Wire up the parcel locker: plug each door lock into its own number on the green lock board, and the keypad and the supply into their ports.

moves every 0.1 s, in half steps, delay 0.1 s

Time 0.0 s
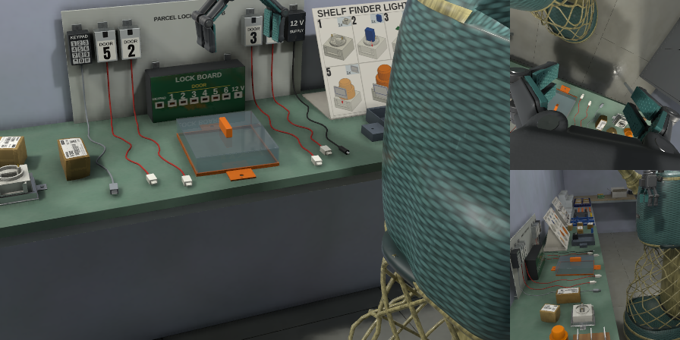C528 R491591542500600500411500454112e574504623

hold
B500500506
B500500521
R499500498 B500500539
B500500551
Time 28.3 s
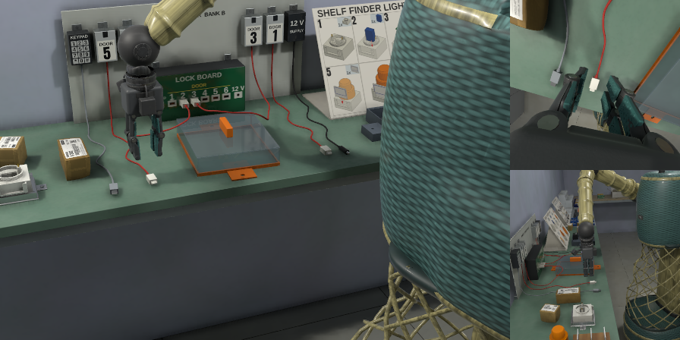C528 R437673612500600500591500541036e532545636

R502530503
R502546503500498500500
R501554502500496500500
R502550499
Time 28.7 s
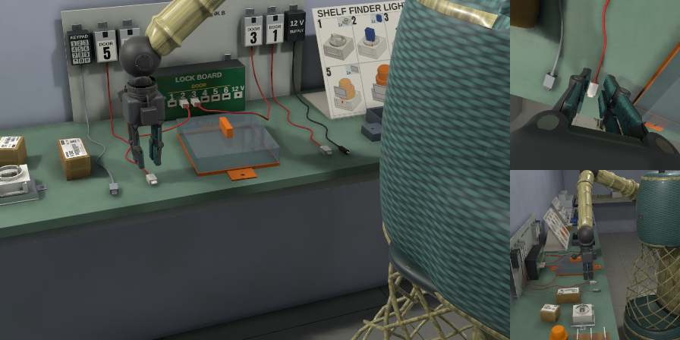C528 R438681612500600500591500542025e531549636

R502540499
R501524502
R501514502e500516510
R500506500
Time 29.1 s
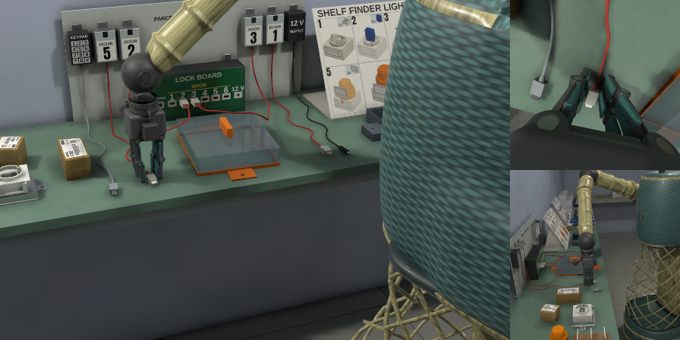C528 R438689612500600500590500543025e529555637

hold
hold
R500502500500500500475
hold
hold
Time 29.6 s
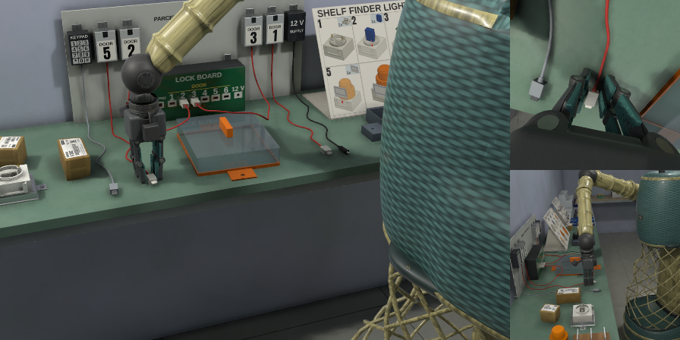C528 R438689612500600500590500543025e529556638

hold
R500492500
R501476502
R503446508500498500500
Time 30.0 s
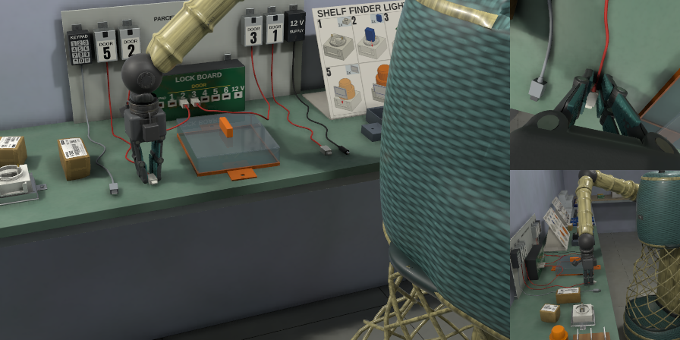C528 R438688613500600500590500543017e530554638

R507414513500496500500
R517400527500474500500
R525404546500440500500
R534424562499414498500e569484571
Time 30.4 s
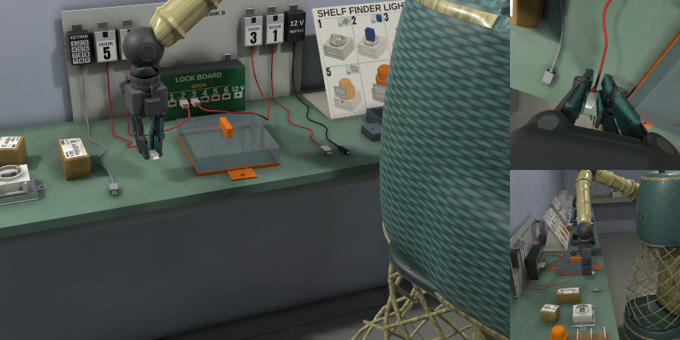C528 R440672616500600501586500551017e536546642

R539452571499402498500e566504575
R541476574499400498500
R541490574500402500500
R541496574500404500500
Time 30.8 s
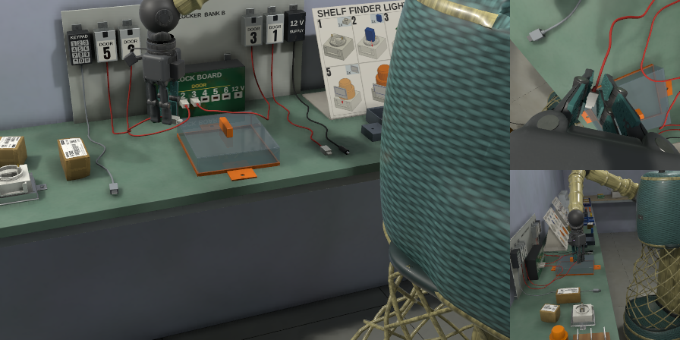C528 R449660632500600500524500597017e555548662

R542500573502404499500e562544569
R542500573502404499500
R541500574500406500500
R540500570500408500500
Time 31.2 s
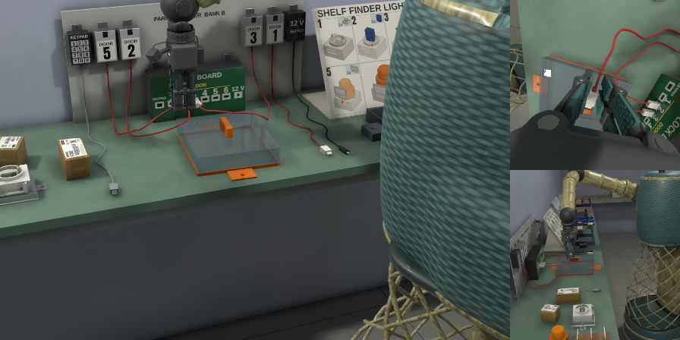C528 R459660649500600500454500589017e569557676

R540500570502408499500
R539500568502408499500
R537500569500410500500
R537502569500412500500
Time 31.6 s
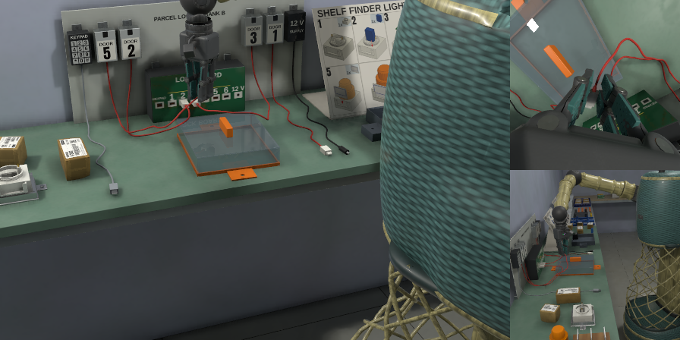C528 R466660662500600500411500546017e578561682

R537506569500412500500
R537522579501420502500
R535546586502432499500
R520564572502460499500
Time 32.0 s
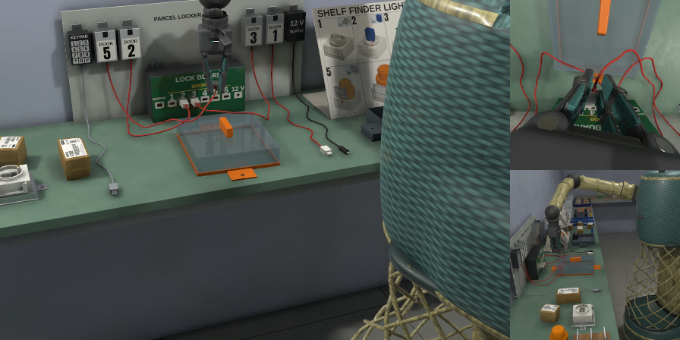C528 R475662678500600499401500483017e590568689

R504568546500486500500
R495552523
R495530511
R500512503
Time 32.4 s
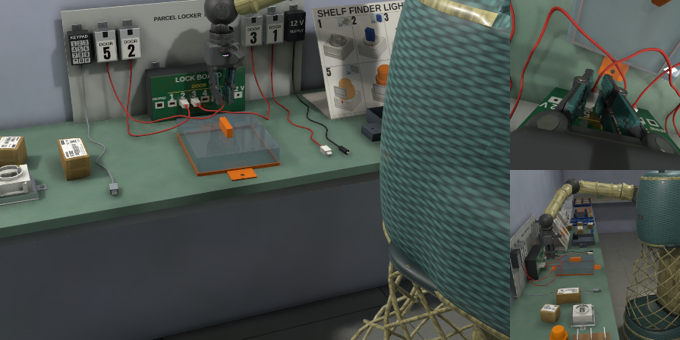C528 R477676690500600499406500465017e591578691

R500504500
hold
hold
hold
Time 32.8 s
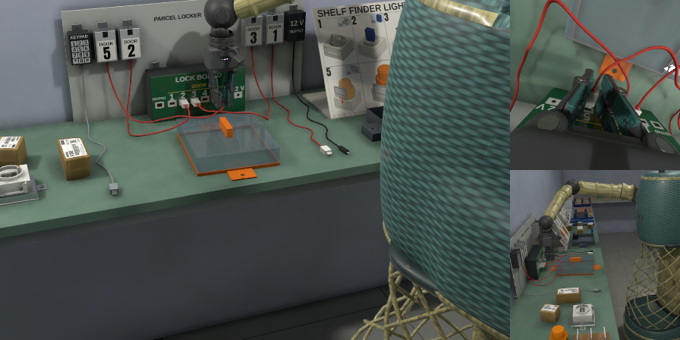C528 R477677691500600500406500465017e591579691

hold
R498504504
R496508508
R495506511
R495502513
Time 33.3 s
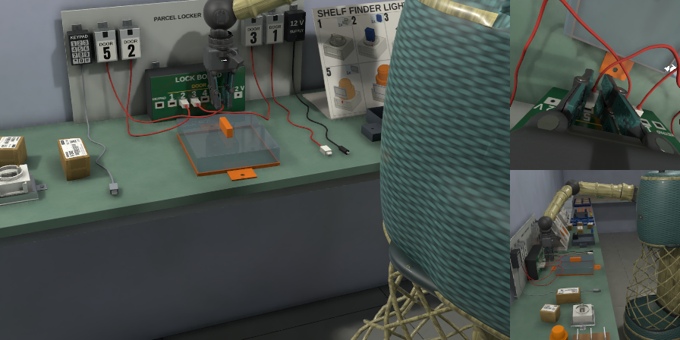C528 R477678692500600499406500465017e590579691

R495498513
R495498513
R494500519503500500500
R492500523
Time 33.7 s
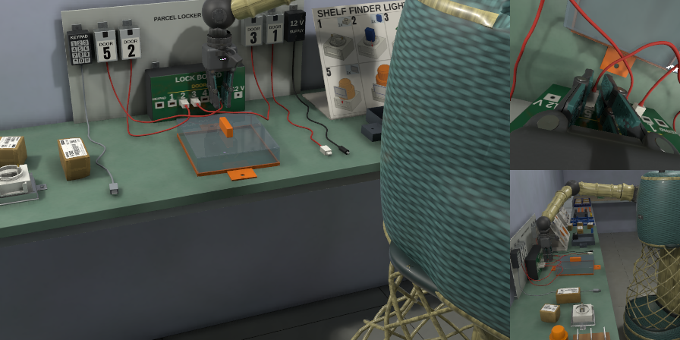C528 R476678694501600499406500465017e589580691

R490500524
R490500524
R491500526
R490500524
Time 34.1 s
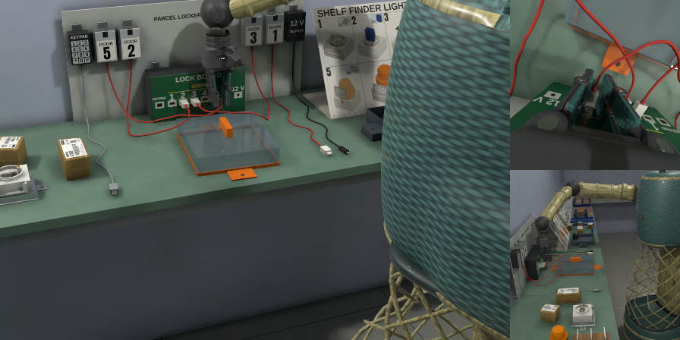C528 R475678695501600498406501465017e588581691

R495500513
R499500506
R500500503
hold
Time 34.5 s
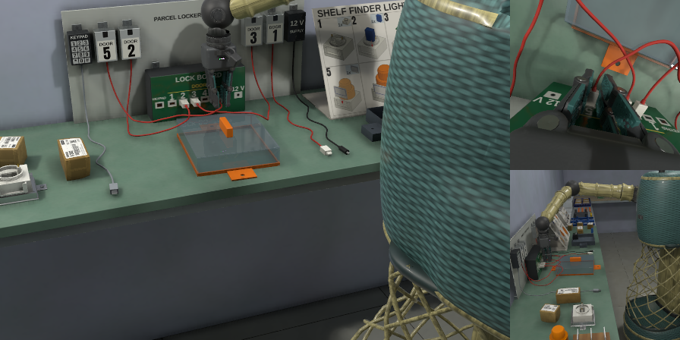C528 R476679695501600499406500465017e589581691

hold
R500500500500500500500
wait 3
R500500500500500500510
R500500500500500500503
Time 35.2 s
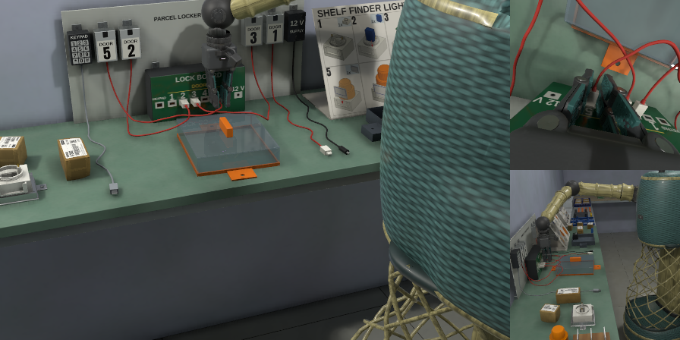C528 R476679695500600499406500465017e589581691

R500494500
R500478500503500500500
R504456495503502500500
R516430484501506502500
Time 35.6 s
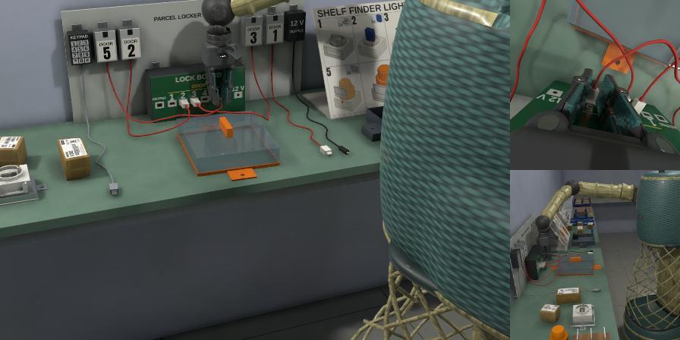C528 R476674694500600500406500466020e590577691

R530422473500522500516
R546436465500552500500
R557460459499576498500
R560482460497588500500
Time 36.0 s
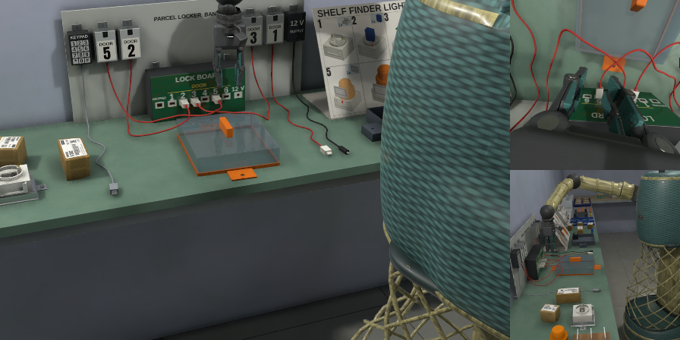C528 R483661688499600501400499492036e597569691

R557494459497592500500
R555500460499592498500
R555498460499592498500
R556500462497592500500
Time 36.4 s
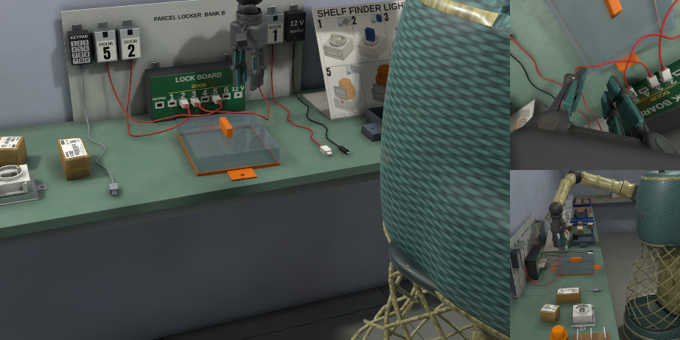C528 R497660679500600501424499564036e609558691

R558500461497592500500
R556500462500590500500
R554500462500590500500
R555500460497592500500
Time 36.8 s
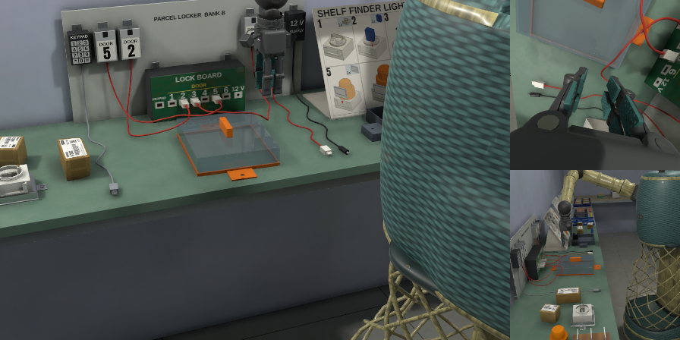C528 R508660671499600501474499597036e615552690

R556500462497592500500e534474493
R556500462499592498500e534474493
R556504462499592498500e529472489
R554506462499590498500
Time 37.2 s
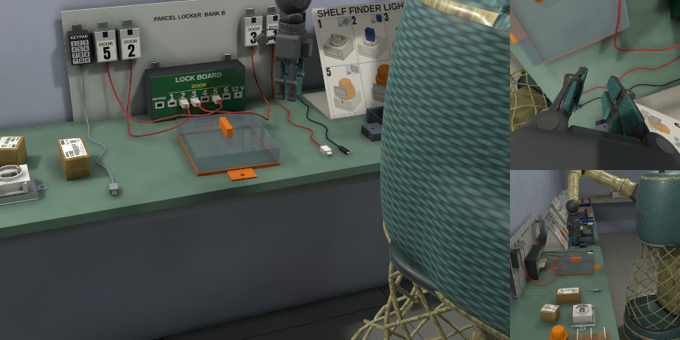C528 R522660662500600500550500587036e625544688

R555516460500588500500
R558526461500586500500
R553540464497564500500
R542548470497534500500
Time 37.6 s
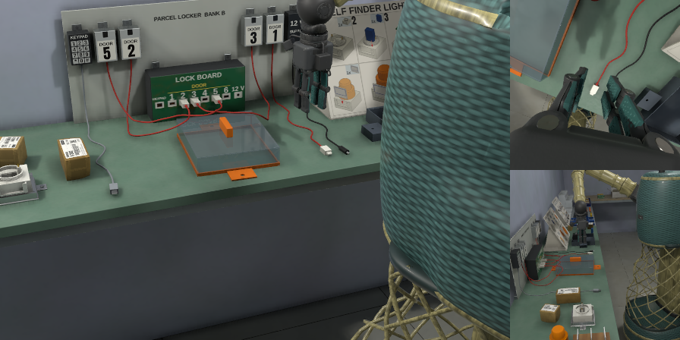C528 R533664654499600501588500547036e628540686

R528544480499514498500
R513530488
R505516494
hold
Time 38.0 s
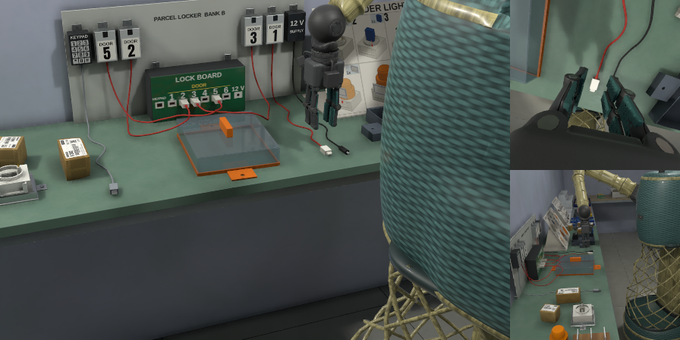C528 R539673650500600500593500537036e628542687

hold
hold
hold
R501514502500500500489
R504532502500498500500e493522510
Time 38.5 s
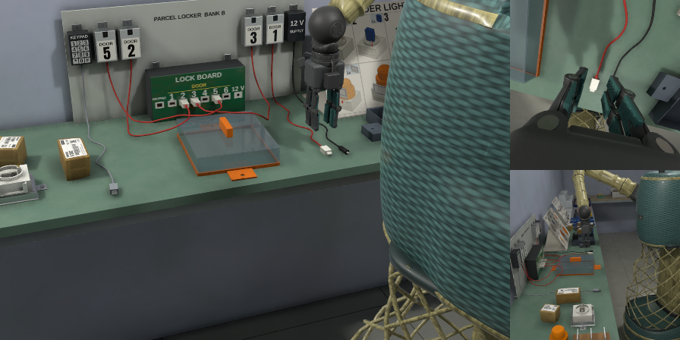C528 R539673650500600500593500538036e627542687

R504546502e485530513
R503554500500498500500e479532512
R502550499
R502540499
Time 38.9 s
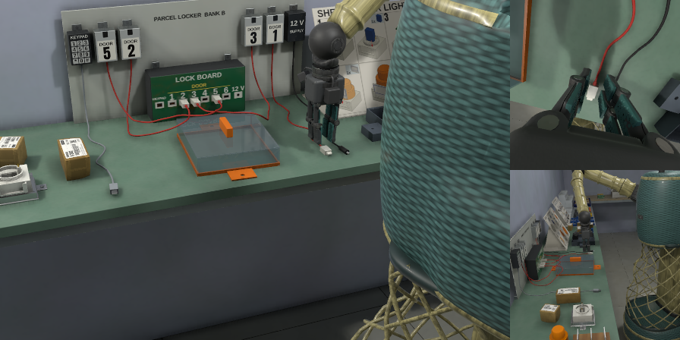C528 R540684651500600500592500539025e624548689

R500524500501500502500
R499514498
R499506498
hold
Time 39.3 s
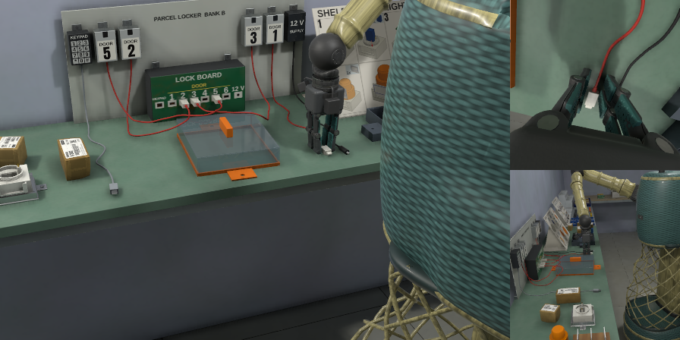C528 R540689651500600500592500539025e621552691

hold
R500500500500500500475
hold
hold
hold
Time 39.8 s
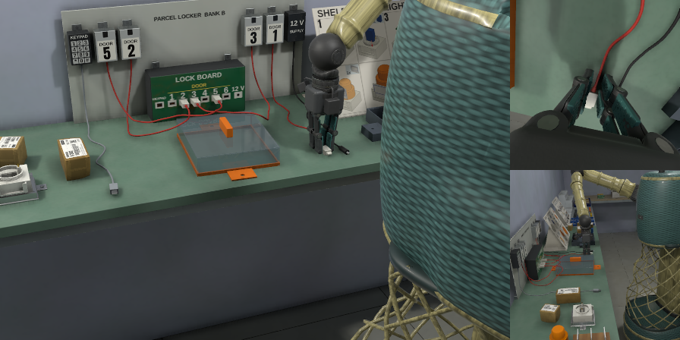C528 R540689651500600500592500539017e621552691

R497492500
R497474500
R491444501500498500500
R485412503500496500500
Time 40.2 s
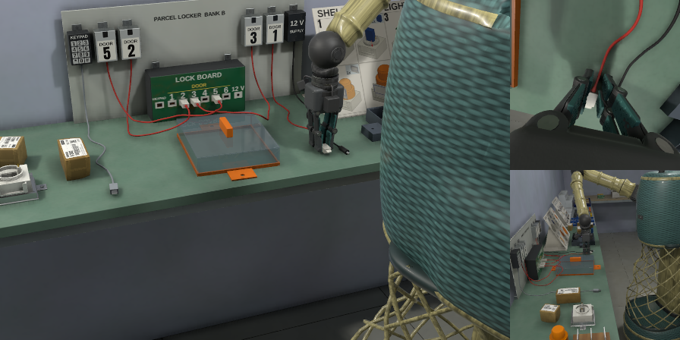C528 R539685651500600500592500539017e623548689

R467398509502476499500e529470489
R443406514502442499500e509488496
R427428518499418498500e482496498
R418456519499410498500e460508502
